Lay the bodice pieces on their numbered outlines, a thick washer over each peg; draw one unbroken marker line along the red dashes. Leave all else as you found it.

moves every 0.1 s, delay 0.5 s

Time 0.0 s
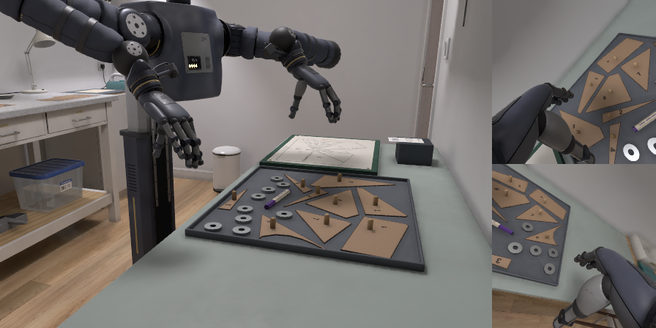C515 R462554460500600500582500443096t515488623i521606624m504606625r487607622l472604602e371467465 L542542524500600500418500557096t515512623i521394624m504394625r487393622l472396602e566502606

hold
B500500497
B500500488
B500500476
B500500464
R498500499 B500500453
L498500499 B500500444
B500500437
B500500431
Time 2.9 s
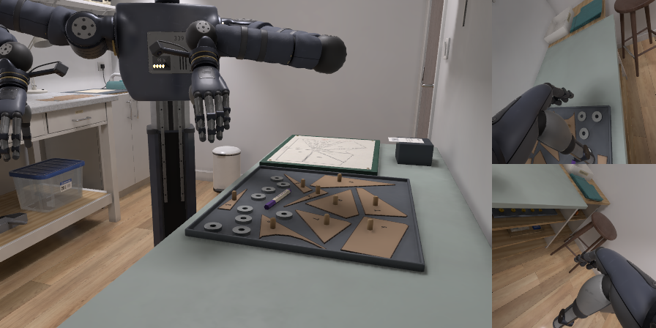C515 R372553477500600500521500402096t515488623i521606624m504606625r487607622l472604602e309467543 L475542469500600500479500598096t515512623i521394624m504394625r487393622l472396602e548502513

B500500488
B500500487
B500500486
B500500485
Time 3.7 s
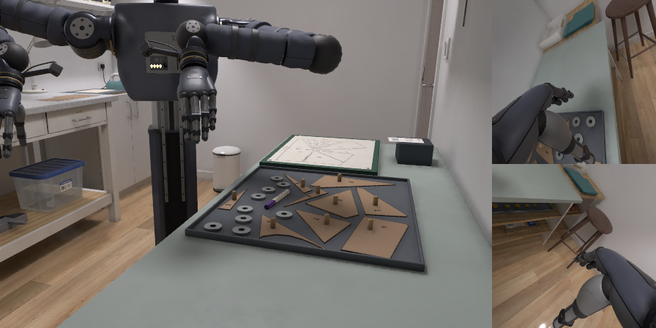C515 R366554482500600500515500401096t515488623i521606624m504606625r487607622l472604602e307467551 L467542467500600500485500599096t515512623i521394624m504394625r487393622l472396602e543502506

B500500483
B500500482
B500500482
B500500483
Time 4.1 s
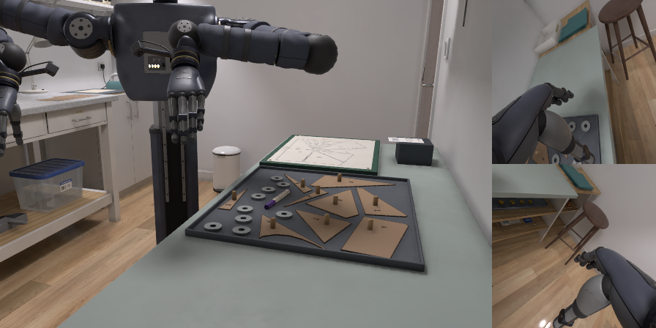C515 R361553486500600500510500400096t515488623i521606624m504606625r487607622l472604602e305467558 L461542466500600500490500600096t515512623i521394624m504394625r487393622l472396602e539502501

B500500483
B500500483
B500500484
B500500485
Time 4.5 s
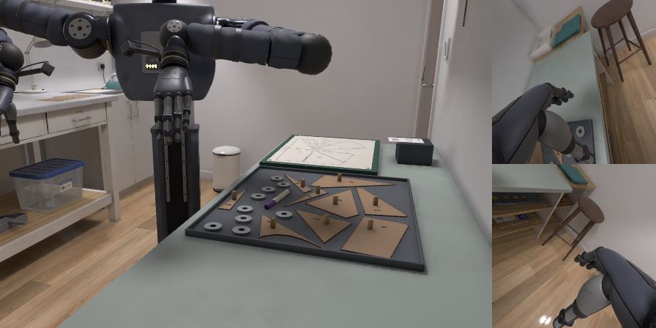C515 R356553490500600500504500400096t515488623i521606624m504606625r487607622l472604602e304467565 L455542465500600500496500600096t515512623i521394624m504394625r487393622l472396602e535502496

B500500485
B500500486
B500500487
B500500488
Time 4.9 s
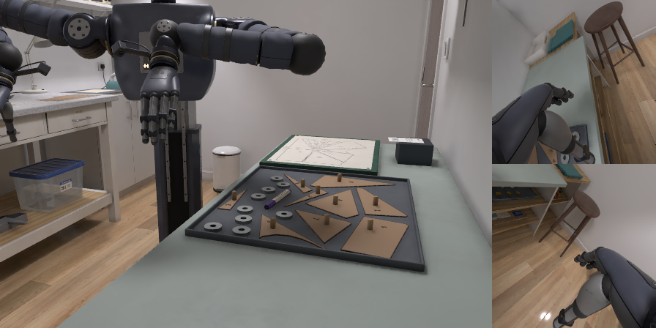C515 R351553494500600500499500400096t515488623i521606624m504606625r487607622l472604602e303467572 L449542464500600500501500600096t515512623i521394624m504394625r487393622l472396602e530502491

B500500490
B500500491
B500500492
B500500493
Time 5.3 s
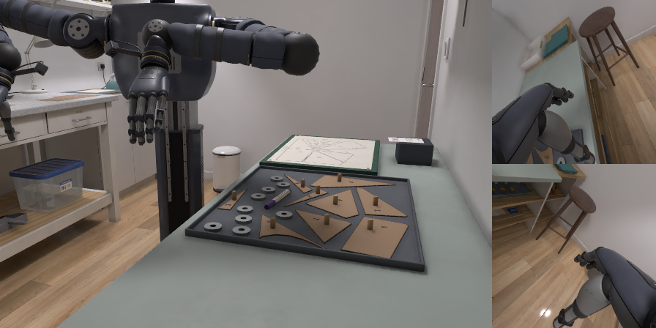C515 R347553498500600500495500400096t515488623i521606624m504606625r487607622l472604602e303467578 L444542464500600500505500600096t515512623i521394624m504394625r487393622l472396602e526502487

B500500495
B500500497
B500500498
hold
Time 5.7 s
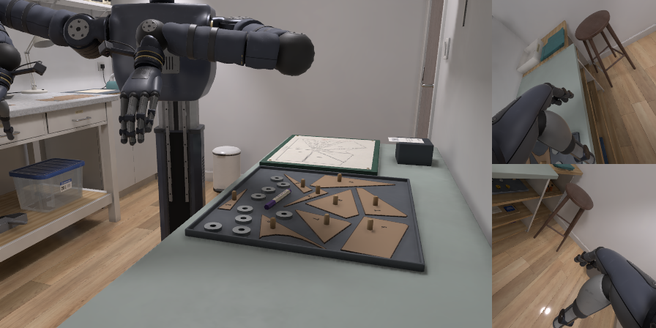C515 R345553501500600500492500400096t515488623i521606624m504606625r487607622l472604602e303467582 L440542464500600500508500600096t515512623i521394624m504394625r487393622l472396602e523502485

hold
hold
hold
hold
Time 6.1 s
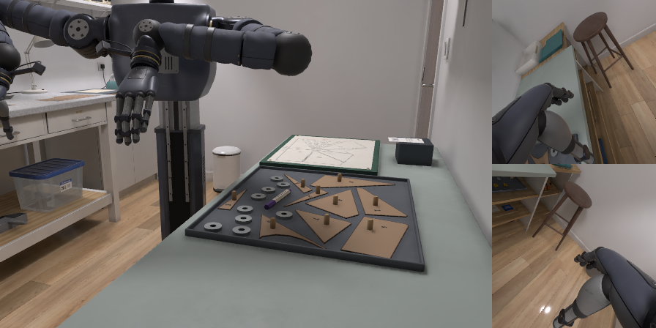C515 R344553502500600500491500400096t515488623i521606624m504606625r487607622l472604602e303467583 L439542464500600500509500600096t515512623i521394624m504394625r487393622l472396602e522502484

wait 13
B500500501
B500500506
B500500513
B500500522
B500500529
R501500499 L502500500 B500500537
B500500543
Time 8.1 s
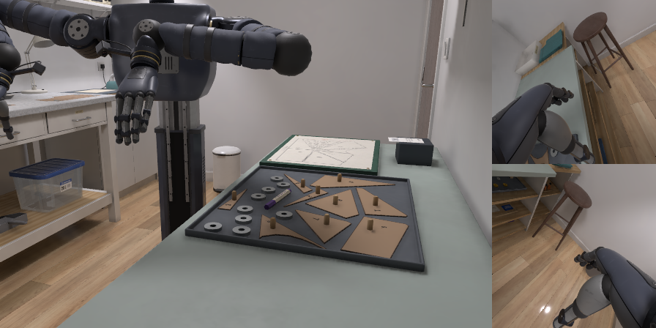C515 R344554501500600500491500400096t515488623i521606624m504606625r487607622l472604602e303467582 L440542464500600500509500600096t515512623i521394624m504394625r487393622l472396602e523502484

R501500500 B500500550
B500500556
R501499500 B500500562
L501500500 B500500566
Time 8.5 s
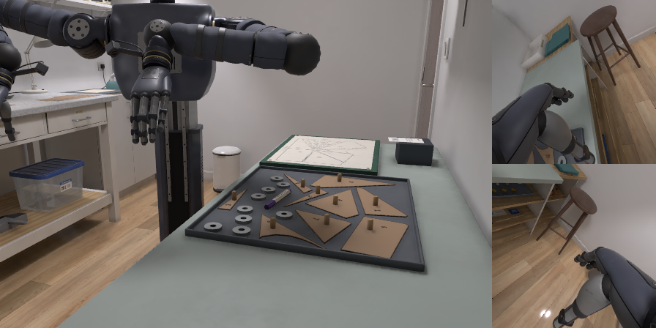C515 R352554494500600500500500400096t515488623i521606624m504606625r487607622l472604602e303467571 L450542464500600500500500600096t515512623i521394624m504394625r487393622l472396602e531502492

B500500571
R501500500 B500500575
B500500578
B500500579
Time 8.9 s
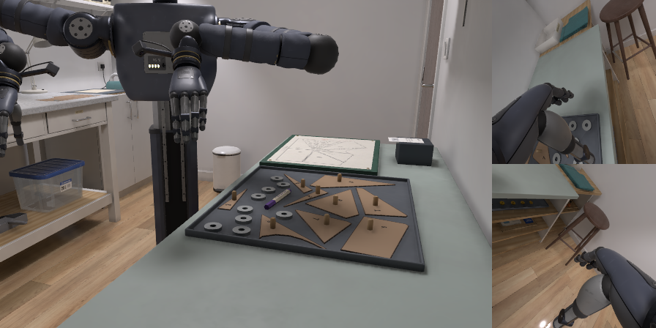C515 R368554480500600500517500401096t515488623i521606624m504606625r487607622l472604602e307467548 L470542468500600500483500599096t515512623i521394624m504394625r487393622l472396602e545502509

B500500581
B500500583
B500500583
B500500582
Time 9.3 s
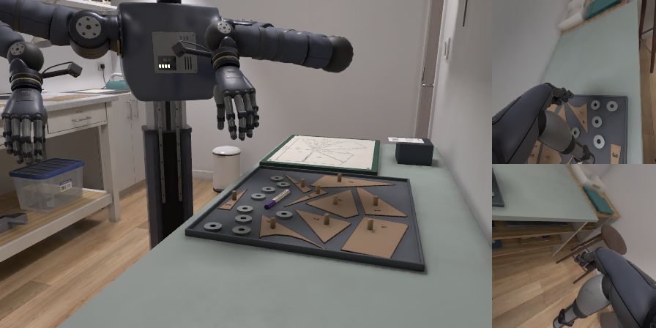C515 R393554467500600500538500408096t515488623i521606624m504606625r487607622l472604602e318467519 L495542478500600500462500592096t515512623i521394624m504394625r487393622l472396602e559502535

L500500501 B500500581
B500500579
B500500576
B500500572
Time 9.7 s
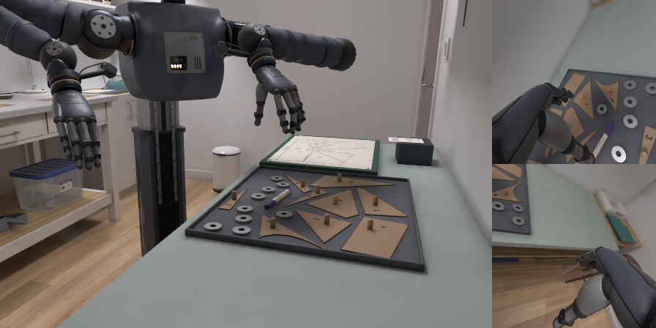C515 R424554459500600500560500420096t515488623i521606624m504606625r487607622l472604602e338467491 L519542495500600500440500580096t515512623i521394624m504394625r487393622l472396602e567502566

B500500567
B500500563
R499500500 B500500558
B500500551
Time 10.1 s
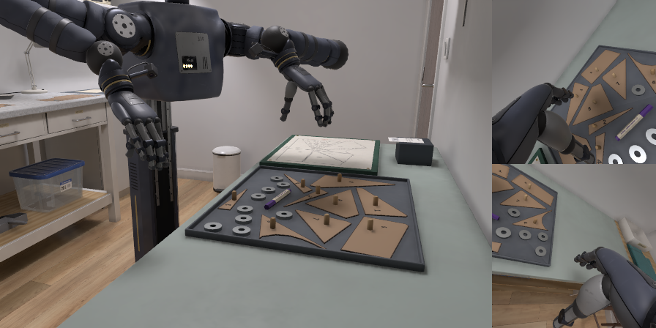C515 R454554459500600500578500437096t515488623i521606624m504606625r487607622l472604602e363467470 L538542517500600500422500563096t515512623i521394624m504394625r487393622l472396602e568502598

B500500544
L499499499 B500500538
B500500531
R499500499 L500500499 B500500523
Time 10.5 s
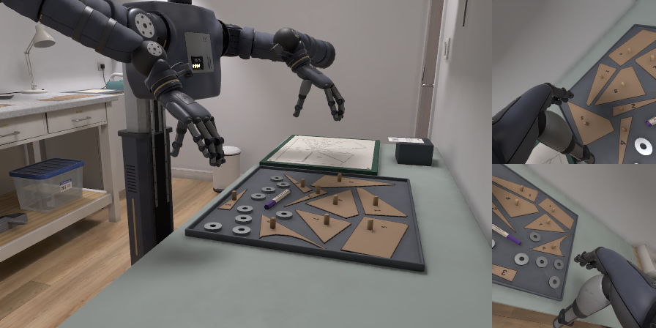C515 R478554464500600500588500453096t515488623i521606624m504606625r487607622l472604602e387467457 L549542538500600500412500547096t515512623i521394624m504394625r487393622l472396602e562502622

B500500516
L499500499 B500500508
R499500500
hold
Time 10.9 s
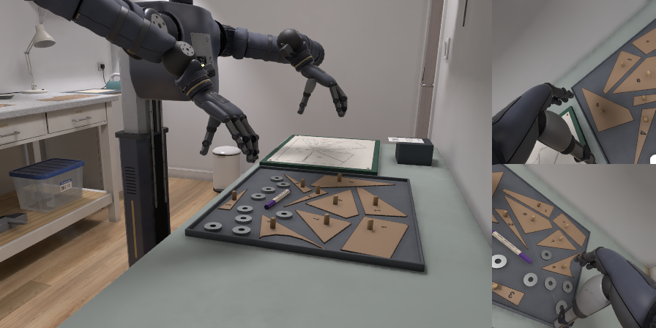C515 R491554470500600500593500464096t515488623i521606624m504606625r487607622l472604602e402467452 L554542551500600500407500536096t515512623i521394624m504394625r487393622l472396602e557502637

hold
hold
hold
Lm500502500
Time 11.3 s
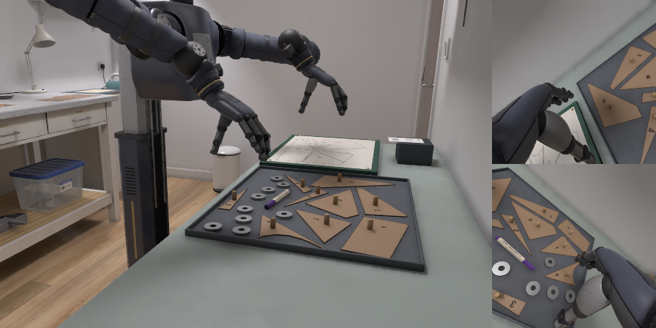C515 R495554471500600500594500467096t515488623i521606624m504606625r487607622l472604602e406467451 L554542554500600500406500533096t515512623i521394624m504394625r487393622l472396602e555502640

Li498500500m500519499r500511501l500502501
Li496500500m500544485r500542494l502524507
Li495500500m502554462r502563467l506554496
Lm502540457r503549448l507560468
Li498500500m502516470r502522458l505537455
Ll501510466
